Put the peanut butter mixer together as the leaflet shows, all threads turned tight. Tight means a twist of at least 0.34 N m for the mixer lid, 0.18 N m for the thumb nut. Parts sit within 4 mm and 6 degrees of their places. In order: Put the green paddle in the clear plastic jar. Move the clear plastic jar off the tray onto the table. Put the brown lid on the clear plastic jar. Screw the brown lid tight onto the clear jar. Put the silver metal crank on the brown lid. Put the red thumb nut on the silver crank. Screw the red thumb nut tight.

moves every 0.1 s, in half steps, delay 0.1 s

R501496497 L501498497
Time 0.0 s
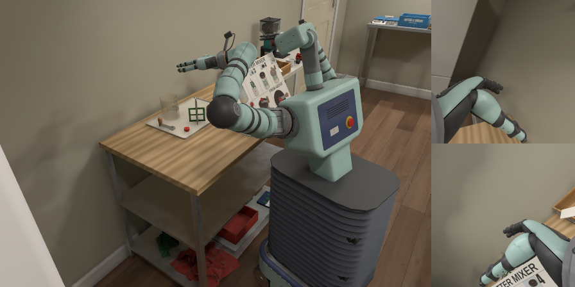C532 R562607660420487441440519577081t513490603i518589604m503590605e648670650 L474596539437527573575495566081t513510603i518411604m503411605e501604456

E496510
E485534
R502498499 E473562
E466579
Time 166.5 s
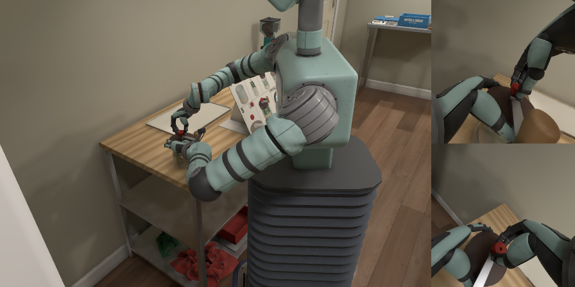C532 R460660529500600499420500560020t512523604i520554605m505556605e515622580 L459671527508537593600501492081t513517599i518408602m504409604e488634415

hold
R502498499 L503498498
Rt501513496m500493497
Rt500506499i499498499m500497499
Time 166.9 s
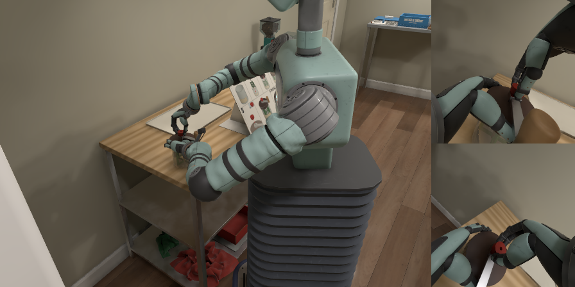C532 R460660529499600500421500561020t512523604i520554605m505556605e514622580 L459671527507537592600501492081t513517599i518408602m504409604e488634415

R502498499502498499500t500500501i500501500m500501500
R502498499502494499500t500499500
R502496499500486500500t500499500i500502500m500502500
R502496499500478500500t500499499i500503500m500503500
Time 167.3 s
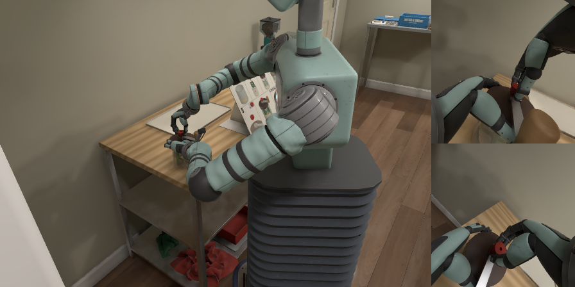C532 R460660529500600500419500558023t512520605i520555605m506557605e515622581 L459671527507537592600501492081t513517599i518408602m504409604e488634415

R502498499500472500500t500497499i500504500m500504500
R502498499500448500500t500497500i500505500m500504500
R503498498500418500500t500497500
R503496498500396500500t500499500
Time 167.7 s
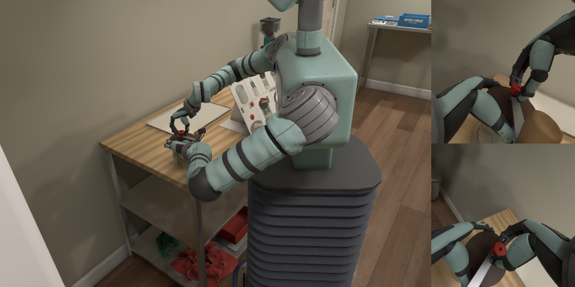C532 R460660529500600500404500529031t512517604i520560605m506561605e521617588 L459671527507537592600501492081t513517599i518408602m504409604e488634415

R502496499499386498500
R502496499499386498500
R499494498498390501500
R499494498498392501500e489466504
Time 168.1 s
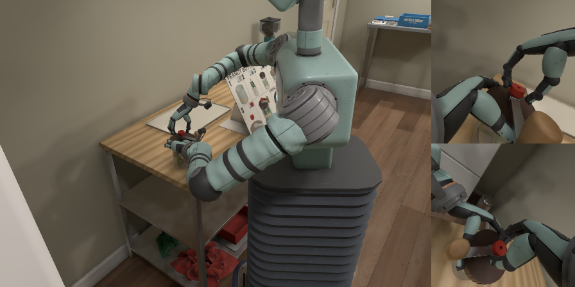C532 R460661529501600502415502448032t512517604i520562605m506562605e527604596 L459671527507537592600501492081t513517599i518408602m504409604e488634415

R497494499497394499500
R498496497496392498500
R500494496499388498500
R501494495499384498500
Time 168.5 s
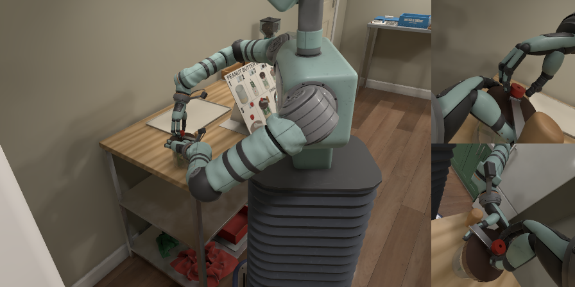C532 R459661529500600501479501402032t512517604i520562605m506562605e519604591 L459671527507537592600501492081t513517599i518408602m504409604e488634415

R501494495499382498500
R502496496500382500500
R502496496502382499500
R502496496502382499500
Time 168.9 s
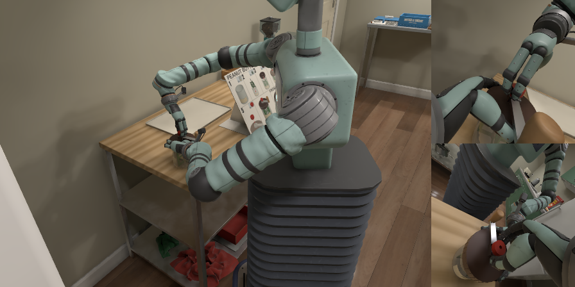C532 R459660529499600500562500422032t512517604i520562605m506562605e503606579 L459671527507537592600501492081t513517599i518408602m504409604e488634415

R503496498502382499500
R503496498503400501500
R501494497503444501500
hold
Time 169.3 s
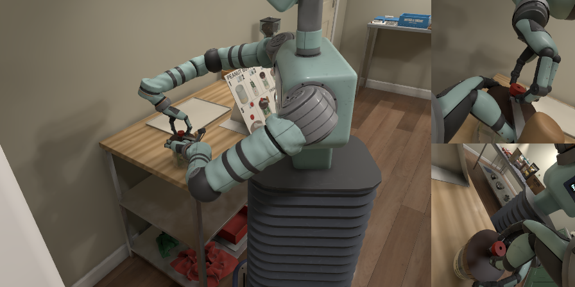C532 R460660528499600499599500487032t512517604i520562605m506562605e494603569 L459671527507537592600501492081t513517599i518408602m504409604e488634415

hold
hold
hold
Rt500504500i500496500m500495500
